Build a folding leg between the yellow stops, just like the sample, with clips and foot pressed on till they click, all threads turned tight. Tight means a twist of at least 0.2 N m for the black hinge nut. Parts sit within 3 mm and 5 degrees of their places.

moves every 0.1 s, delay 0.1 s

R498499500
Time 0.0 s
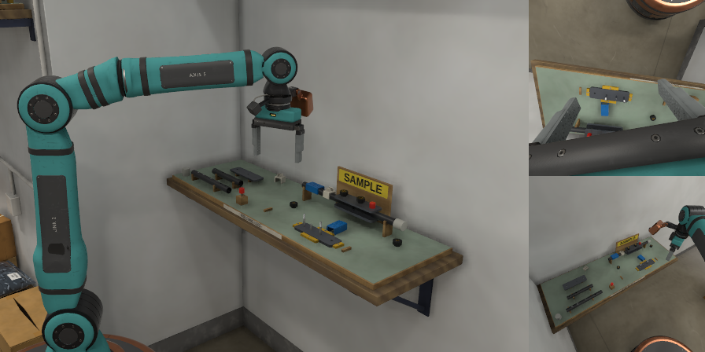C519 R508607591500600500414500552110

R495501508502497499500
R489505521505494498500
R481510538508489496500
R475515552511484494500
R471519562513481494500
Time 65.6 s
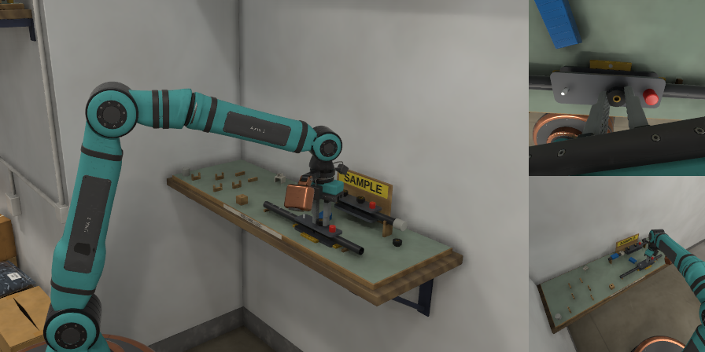C519 R540662609500600500569500427022

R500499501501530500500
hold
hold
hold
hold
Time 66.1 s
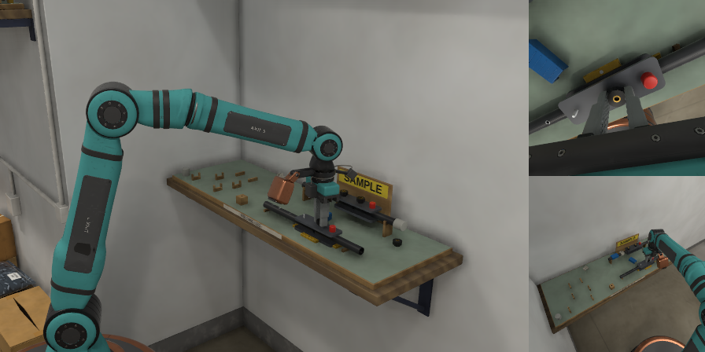C519 R540662609500600500539500408022

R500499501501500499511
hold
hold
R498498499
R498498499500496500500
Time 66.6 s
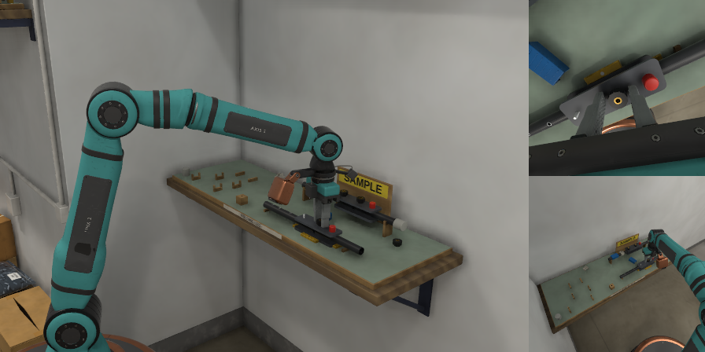C519 R540662609500600500539500408033

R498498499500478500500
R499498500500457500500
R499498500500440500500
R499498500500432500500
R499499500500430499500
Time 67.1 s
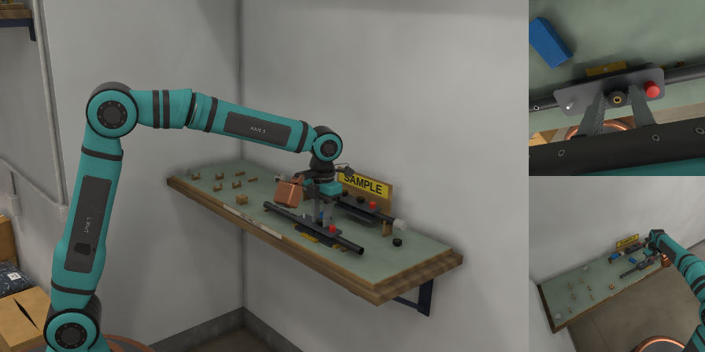C519 R540662609500600501574500433033

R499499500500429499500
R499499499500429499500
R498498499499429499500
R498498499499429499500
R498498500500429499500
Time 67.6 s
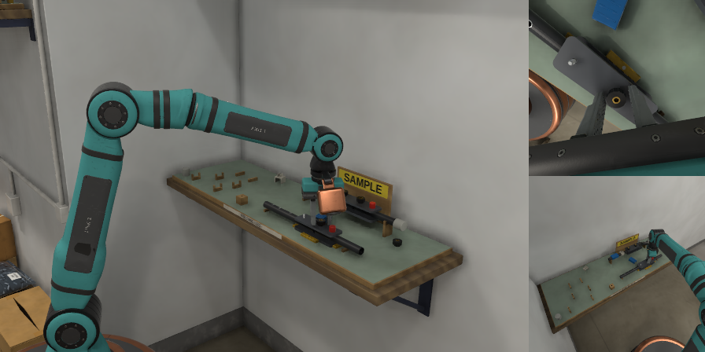C519 R540662609500600500598500522033

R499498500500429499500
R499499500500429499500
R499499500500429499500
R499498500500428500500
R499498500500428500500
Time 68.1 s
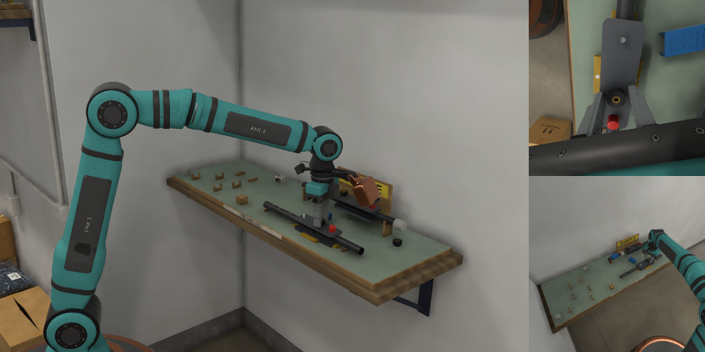C519 R540662609500600500547500589033

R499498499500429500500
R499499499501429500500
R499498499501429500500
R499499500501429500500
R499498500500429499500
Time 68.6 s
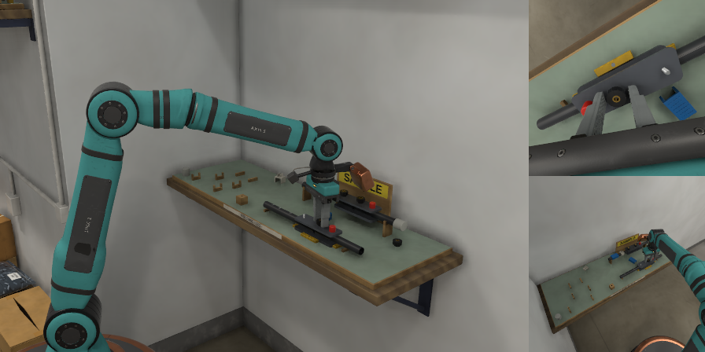C519 R540662609500600500454500589033

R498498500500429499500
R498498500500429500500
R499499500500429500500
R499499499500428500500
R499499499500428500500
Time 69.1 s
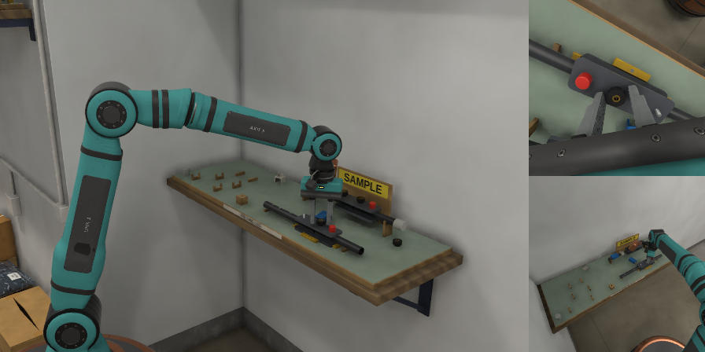C519 R540662609501600500400501503033

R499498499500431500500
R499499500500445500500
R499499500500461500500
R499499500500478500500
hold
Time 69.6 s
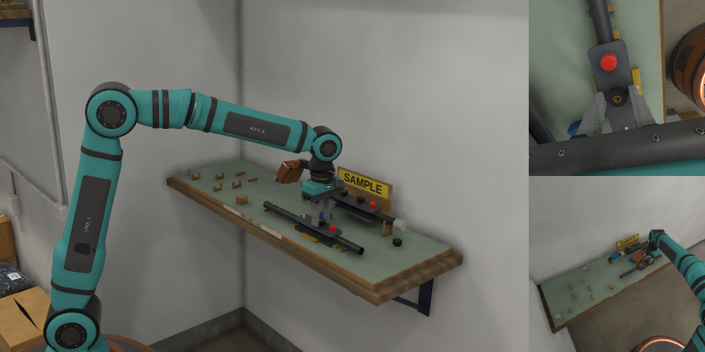C519 R540662609501600501427501432033

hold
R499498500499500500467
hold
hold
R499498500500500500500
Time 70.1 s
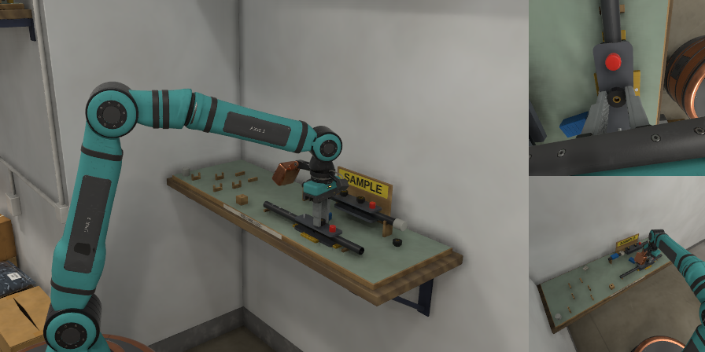C519 R540662609500600500431500428024

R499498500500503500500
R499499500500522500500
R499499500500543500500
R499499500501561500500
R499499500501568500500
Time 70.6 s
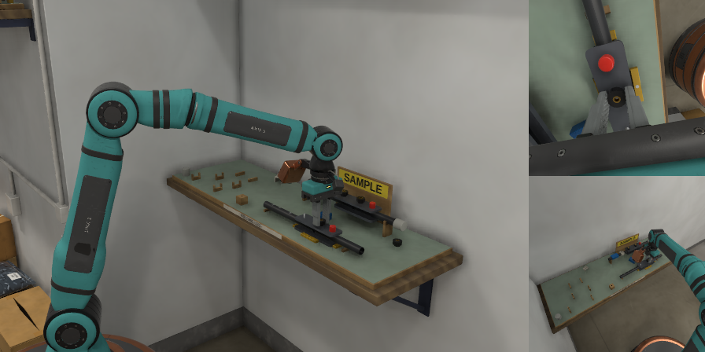C519 R540662609500600499410500456024

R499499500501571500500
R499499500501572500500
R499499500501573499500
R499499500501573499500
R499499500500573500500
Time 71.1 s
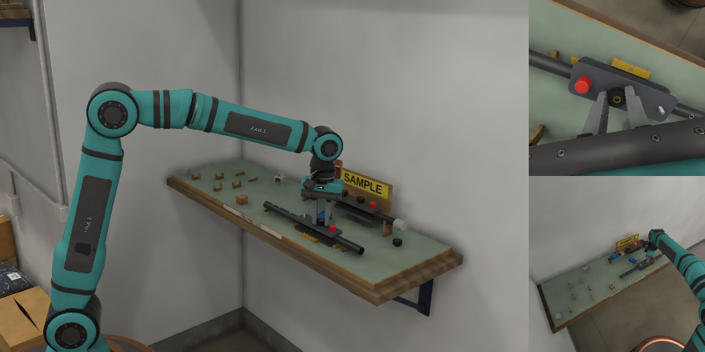C519 R540662609500600500413500549024

R499499500500573500500
R499499500501573500500
R498499500501573500500
R499499500501572500500
R499498500501572500500
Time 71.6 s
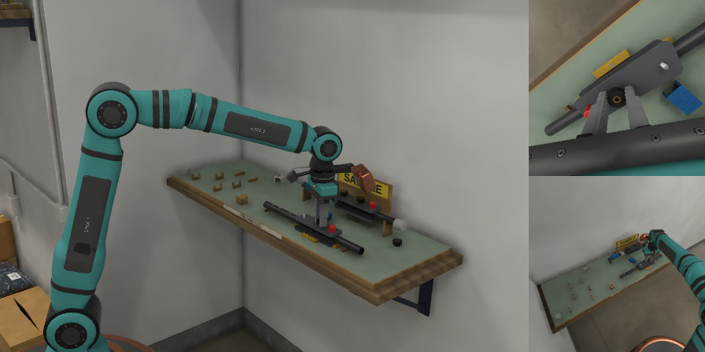C519 R540662609500600500493500600024

R499498500500572500500
R499498500500573500500
R499498500500573500500
R499498500501573500500
R499498501501573500500
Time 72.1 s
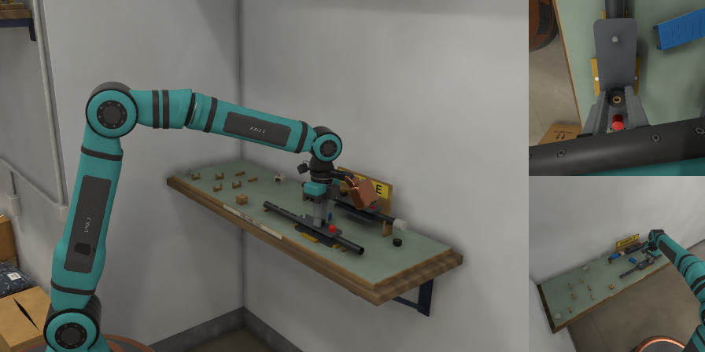C519 R540662609501600500579500561024

R499498501501573500500
R499498501501573501500
R499498501501573500500
R499498500501572500500
R499498500501572500500
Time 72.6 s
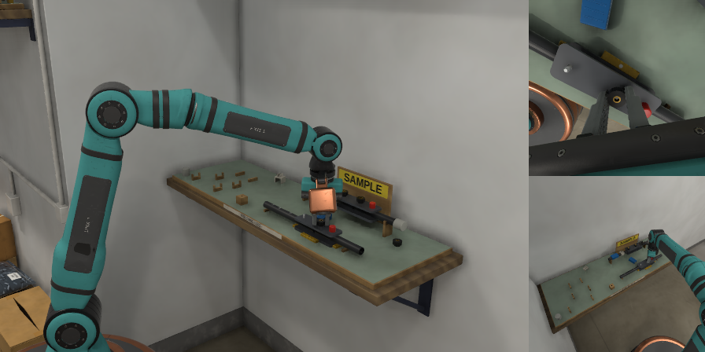C519 R540662609500600500595499468024

R499498500501572500500
R499498500501569500500
R499498501501551500500
R499498501501530500500
hold
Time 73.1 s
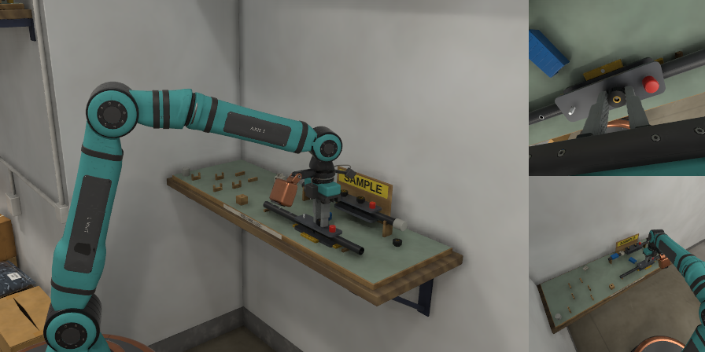C519 R540662609500600500545500411024

hold
hold
hold
R499498500501500500510
R499498500501500500509
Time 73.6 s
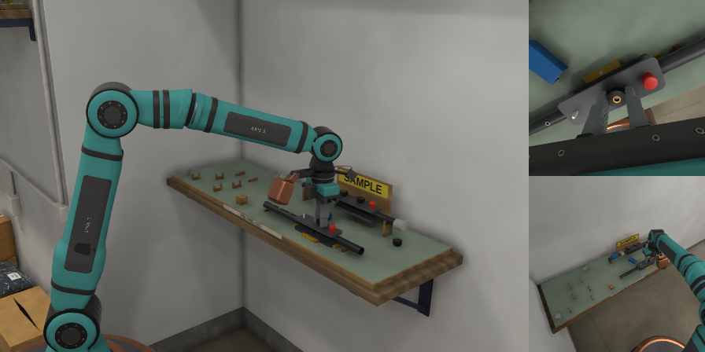C519 R540662609500600500539500408027

hold
hold
R499498500500496500500
R499498500500478499500
R499499500500457499500
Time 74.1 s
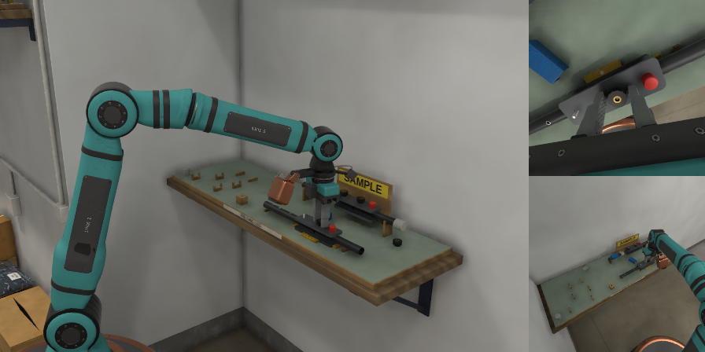C519 R540662609500600500543500410033

R499499500500440499500
R499499500500432500500
R499498500500429500500
R499498500500428500500
R499498499500428499500
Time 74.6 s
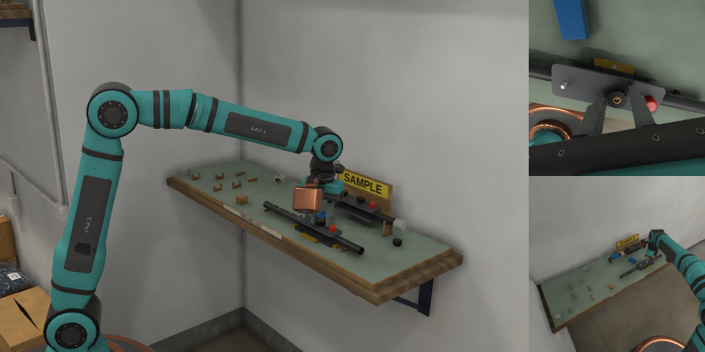C519 R540662609500600501597501475033

R499498499500428499500
R498499499500429499500
R498498500500429499500
R498499500500429499500
R499498500500428499500
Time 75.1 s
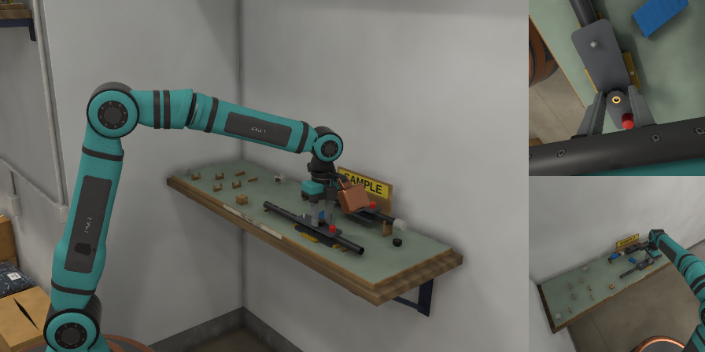C519 R540662609500600500582500558033

R499499500500428499500
R499498500500428499500
R499498500500428499500
R499498499500428499500
R499499499500428500500
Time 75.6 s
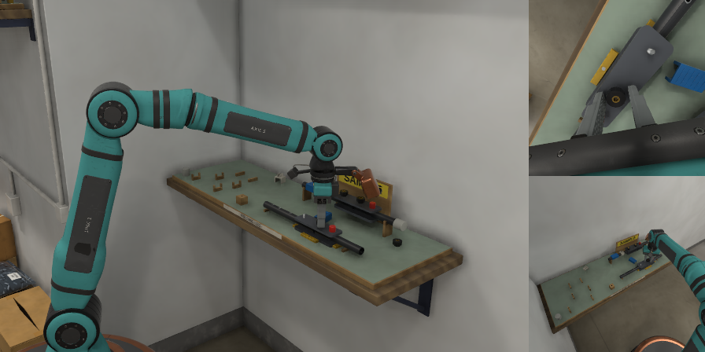C519 R540662609500600500488500599033

R499499499500429500500
R499499500500429500500
R499498500501429500500
R499498500501428500500
R499498499500428500500
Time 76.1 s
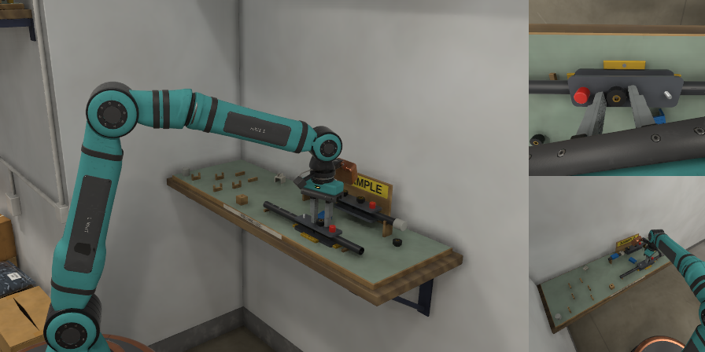C519 R540662609501600500417500555033

R499499499500428500500
R498499500500428500500
R498499500500428500500
R499498500500431500500
R499498500500445500500
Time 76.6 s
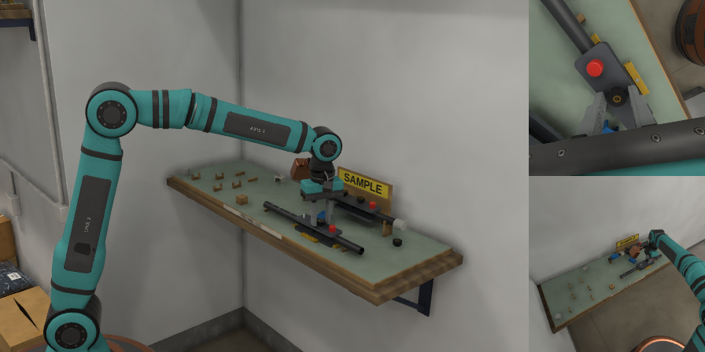C519 R540662609501600500408501462033

R499498499499461500500
R499499499499478500500
hold
hold
R499499500500500500467
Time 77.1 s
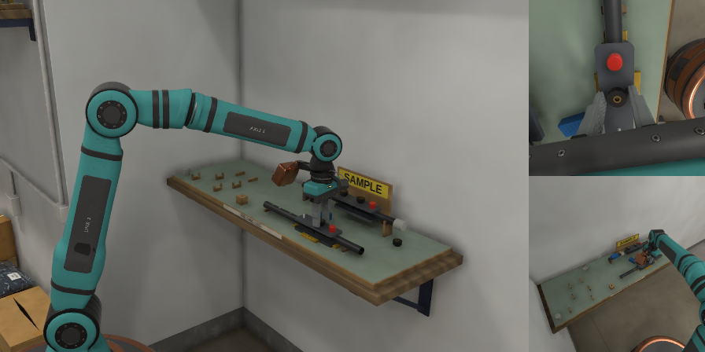C519 R540662609501600500433500426033

hold
hold
hold
R499498500500503500500
R499498500500521500500
R499498500501542500500
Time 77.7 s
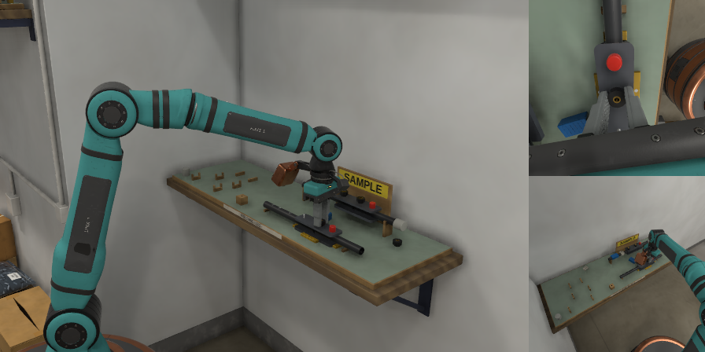C519 R540662609500600500432500427022

R499498500501560500500
R499498500501568500500
R499498500501571500500
R499499500501571500500
R499499500501572499500
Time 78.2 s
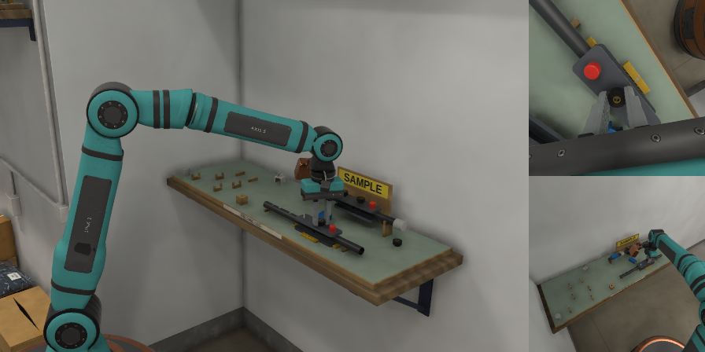C519 R540662609500600499400500498022

R499499500501572499500
R499498500501572499500
R499498501501572500500
R499498501501572500500
R499498501501572500500
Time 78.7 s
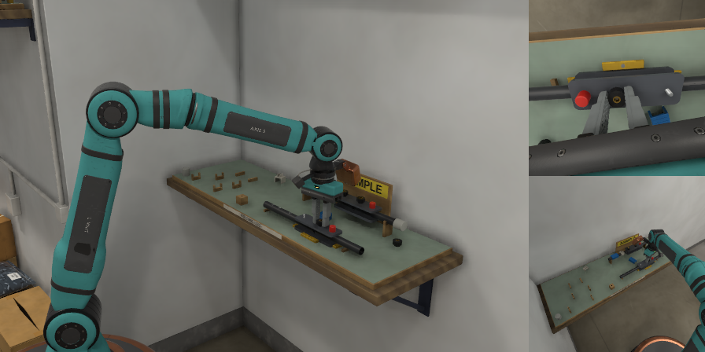C519 R540662609500600500442500582022

R499498500501572500500
R499498500501571500500
R499498500501571500500
R499498500500572500500
R499498500500572500500
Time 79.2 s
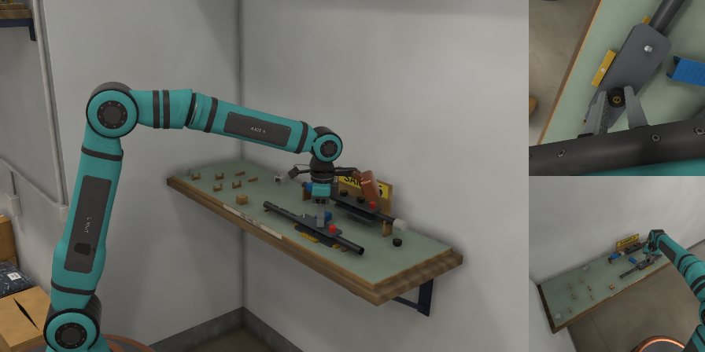C519 R540662609500600500535500594022

R499498500500572500500
R499498500501572500500
R499498500501572500500
R499498500501572500500
R499498500501572500500
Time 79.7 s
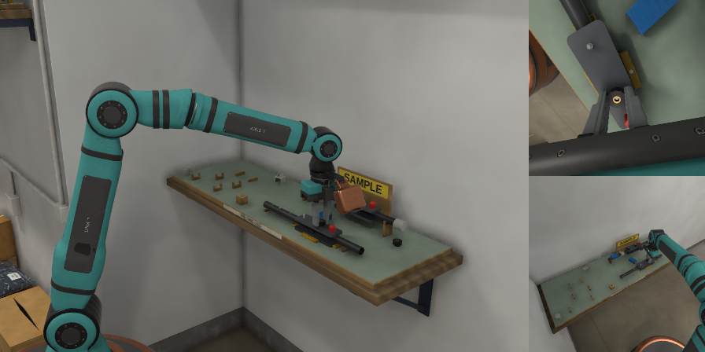C519 R540662609500600500597500524022

R499498501500572500500
R499498501500569500500
R500498501501551500500
R500498501501530500500
hold
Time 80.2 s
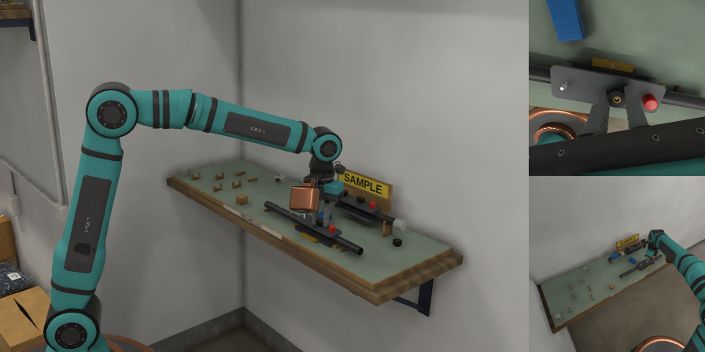C519 R540662609500600500582500443022

hold
hold
hold
R499498500501502500513
hold
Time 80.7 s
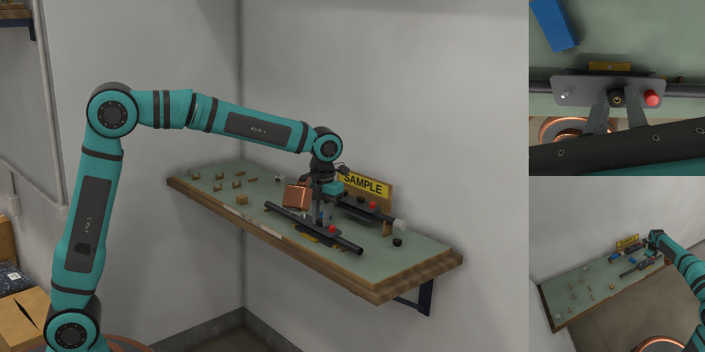C519 R540662609500600500578500438024

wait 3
R499499500
hold
hold
R499486500500500499500
R502474499
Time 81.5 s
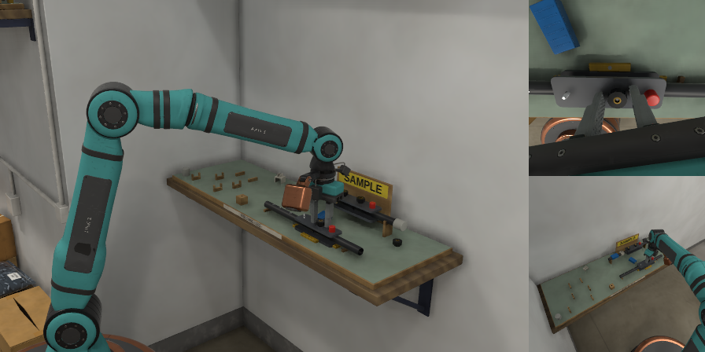C519 R540662609500600501577501437035

R514464496500500495500
R528465492501500492500
R545476488501499490500
R557488484501499490500
R563499482501499493500
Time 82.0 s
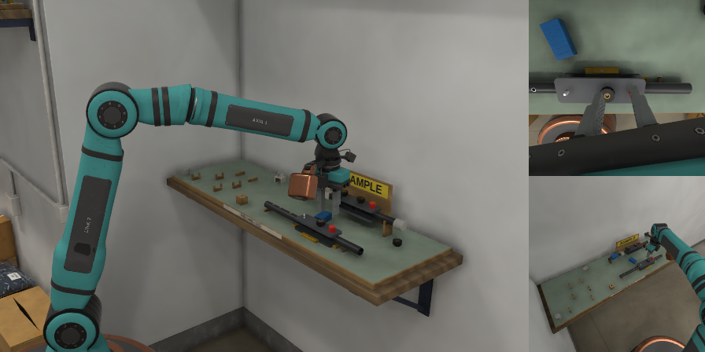C519 R547652607506600501577496437035

R566506482
R565510483500499499500
R564513483500499502503
R561516484499499505500
R557517484499499507500
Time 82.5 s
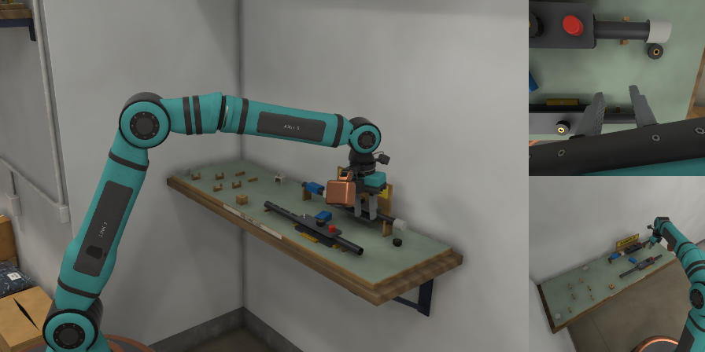C519 R575654600510599502578493438038

R548516486498499508500
R536513490499499507500
R522508494499500505500
hold
hold
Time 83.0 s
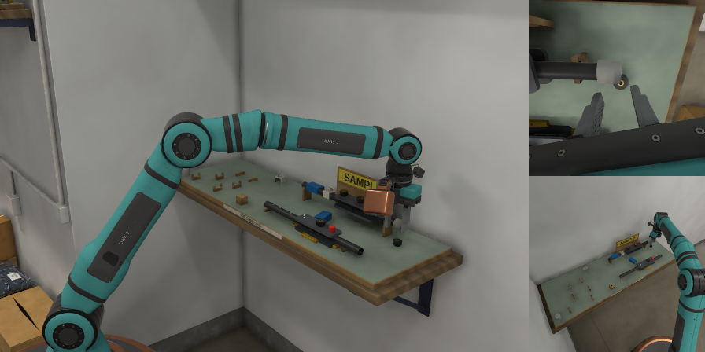C519 R591660596500600501579500439038

hold
hold
R499507499
R499516499
R499521499
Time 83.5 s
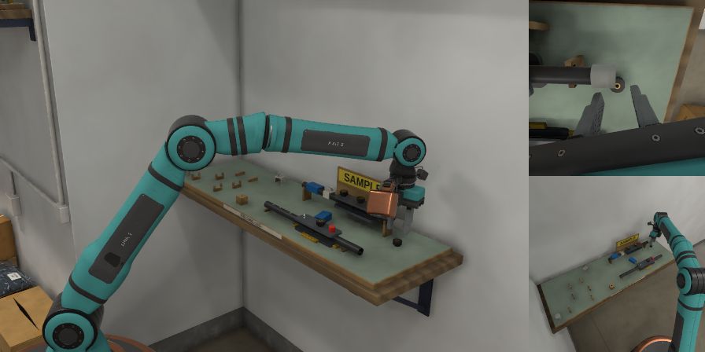C519 R591661595500600500579500439038

R499521500
R499519500
R499516500
R499511500
hold
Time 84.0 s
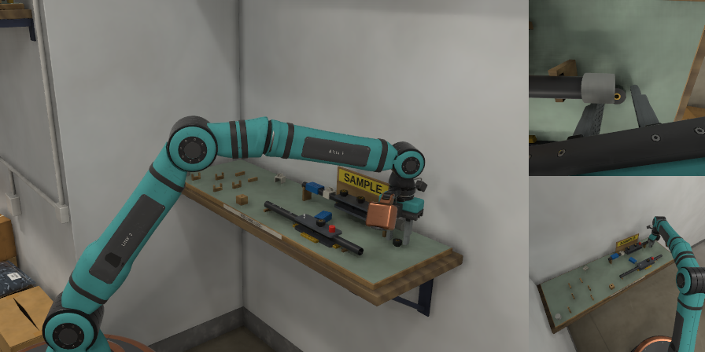C519 R591670595500600500579500439038

hold
R499499500500500499462
hold
hold
R498498499500500500500
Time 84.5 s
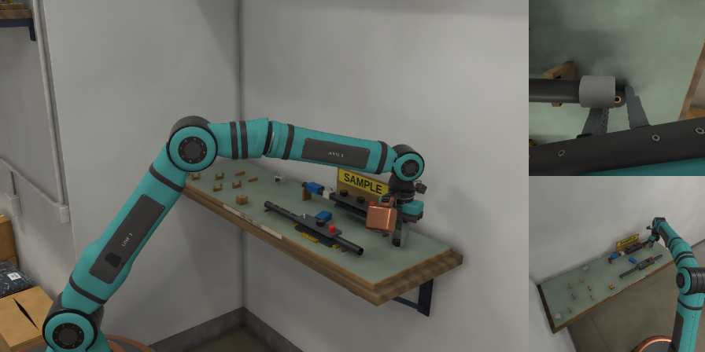C519 R591671595501600500579500439024

hold
hold
R499498500
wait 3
R499484499
R498470500
R496454501500499499500
R490448503500497497500
